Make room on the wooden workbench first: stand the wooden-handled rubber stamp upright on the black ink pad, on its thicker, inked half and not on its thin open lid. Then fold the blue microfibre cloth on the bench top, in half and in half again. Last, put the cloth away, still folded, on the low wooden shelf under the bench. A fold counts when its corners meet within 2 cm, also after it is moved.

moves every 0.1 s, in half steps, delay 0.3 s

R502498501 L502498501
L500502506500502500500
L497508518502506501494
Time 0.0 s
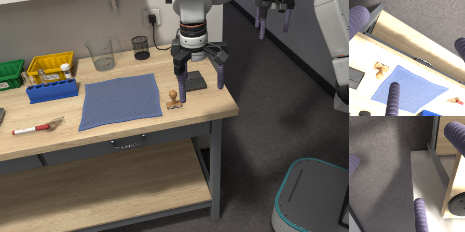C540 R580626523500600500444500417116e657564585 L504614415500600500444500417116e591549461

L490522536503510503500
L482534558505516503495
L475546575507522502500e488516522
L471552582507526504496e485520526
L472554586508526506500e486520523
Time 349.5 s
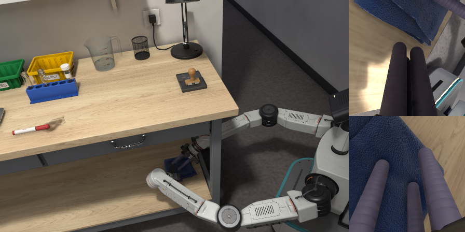C540 R470831535423559476443419482044e613778575 L478829507541574554528434570008e535788419

R552480480501512489500
R559488476503514489505
R561492473503514489500
R559492474502514487500
R550494479503510489500
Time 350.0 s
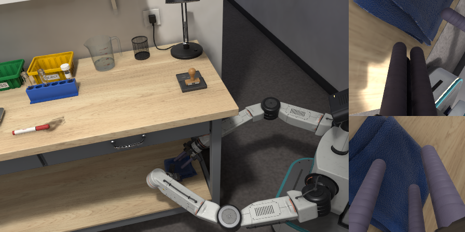C540 R477824531425563481439422485052e616766578 L478828507541574554528434570008e535788419

R535494485501508491500
R519498492
R507498496499500498503
hold
hold
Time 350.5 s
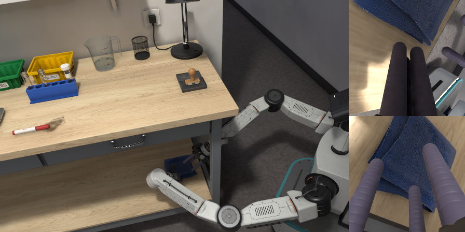C540 R491822525429570491431429491057e618755580 L478828507541574554528434570008e535788419

hold
hold
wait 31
R498502501500504500496 L500500508
R492508502501508498486 L500504519500498500500
R485518505501514496500 L500510527500496500500
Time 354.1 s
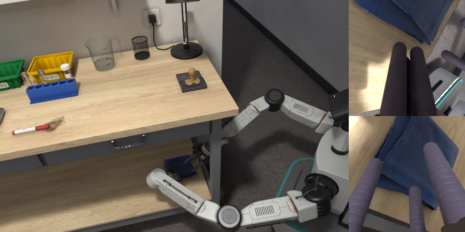C540 R491822525430571491430429491060e619754580 L478829507541574554528434570008e535788419

R480526504501520496480 L500512534500496500500
R481528506501522496500 L501514529
R485526505501518496500 L500514519501498502500
R490520503499510498500 L500516508501498502500
R498518501500504500500 L501514502
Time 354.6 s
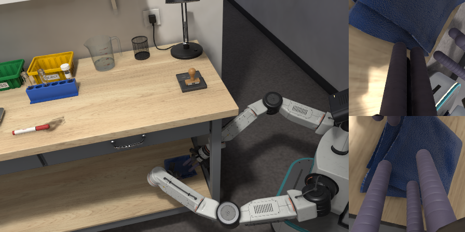C540 R488827526432573500427432500038e615756574 L478831513541573555526434570008e534789424

R501514502 L500510500
R502512499500500500492 L502508499
R502508501 L502506499
R504504501500500500485
R504504501
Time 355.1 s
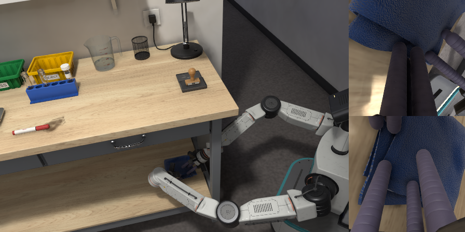C540 R486833526433574504426433505038e611758570 L478835515540573555526433570008e535790425

R504504499500500500492
R506504498
R504502501500500500492
R504504501
R504504501
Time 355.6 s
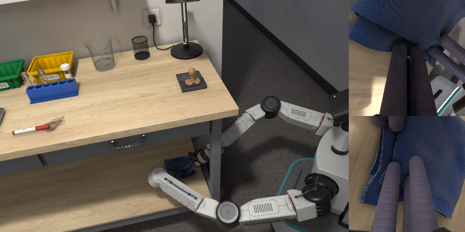C540 R486834526433574504426433505015e611759570 L478836515539573555526433570008e535791425

hold
hold
R504502501499500498495
R504502501499500498495
R502502499500500500495
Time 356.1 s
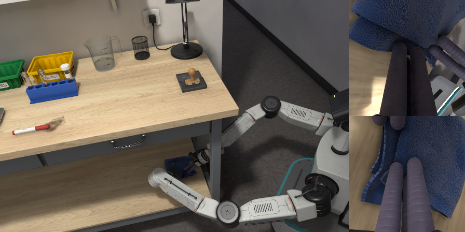C540 R487835526433574504426433505009e612759570 L478836515539573555526433570008e535791425

hold
hold
R504498501
R504492501
R504486501
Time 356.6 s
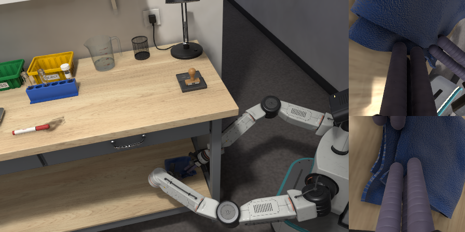C540 R487835526433574504426432505009e612759570 L478836515539573555526433570008e535791425

R504484501
R502484501
R502484501
hold
hold
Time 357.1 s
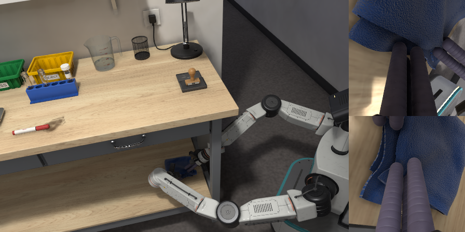C540 R488832526433574504426433505009e612758571 L478836515539573555526433570008e535791425

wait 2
R500504500
R500510500
R500512500
R498512501500500500510
R498506501500500500509
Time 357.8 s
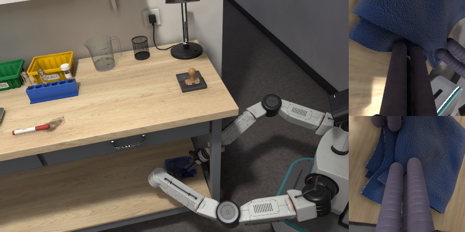C540 R488831526433574504426433505009e612757571 L478836515539573555526433570008e535791425

R498498501500500500521
R496494499
R496494499500500500524
R496494501
R496494501
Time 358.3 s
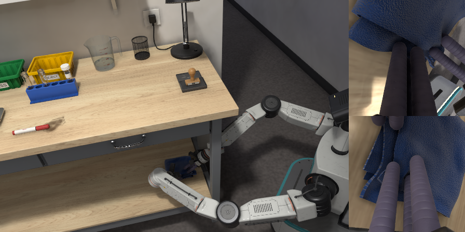C540 R487834527433574504426433505018e612758570 L478836515539573555526433570008e535791425

R498494501
R500492500
R500484500
R500476500500500500503
R501466504500498500500
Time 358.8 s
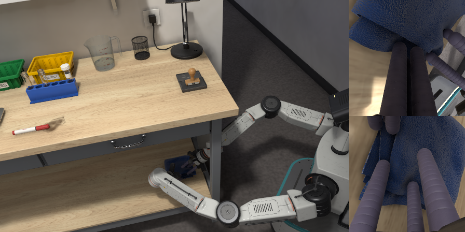C540 R486833527433574504426433505042e611758569 L478836515539573555526433570008e535791425

R503460511501494502509 L502498499
R505466532499486502500 L502490499
R509478550499478504506 L502478499
R512486559499474504500 L502466501
R512488561497472505505 L504458501500502500510
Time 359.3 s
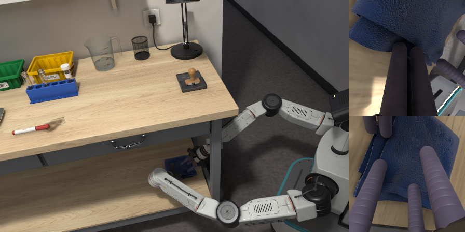C540 R486826528433574503426433503051e613755571 L478836515539573555526433570008e535791425

R512486559498472507500 L516458505502508501500
R510488553500474506500 L529464512505514503516
R508490539499480504500 L541476517506522505500e501506510
R506492525499488502500 L550482520507528504515
R503496511 L557486522509532503500
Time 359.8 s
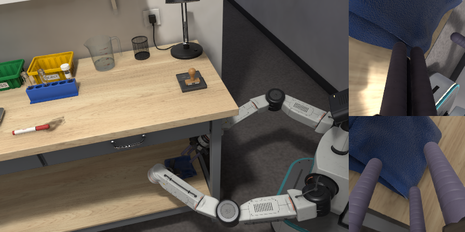C540 R488822543431571486431429487062e623759587 L479828516541573555528433569009e534787424

R501496504500498500503 L556486519510532505512
L551488518508528506500
L545488518507524504504
L533490513505518503500
L521494508502512501500
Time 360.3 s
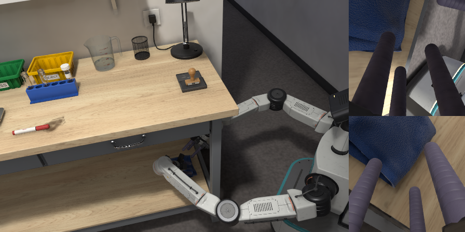C540 R489820549431569479434428479062e627763592 L493823521550572548547430554052e534788426

R502498499 L512496505
hold
R502498499
hold
hold
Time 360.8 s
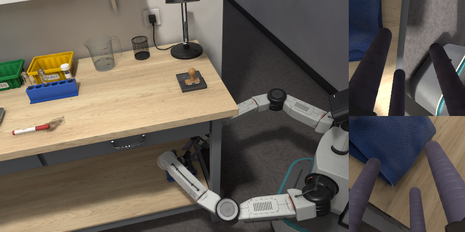C540 R489820549431569478434428479065e627763592 L500821524555571544556430544056e534788427

R500508500501502502494 L503506503500502500496
R498518499499504502484 L508518506502506499489
R494530495499506502500 L511530509502508499500e503522524
R493534496499508504480 L512534511499508498495
R493534498499506504500 L512534513499508498500
R496532499499506502500 L509532510502508499500
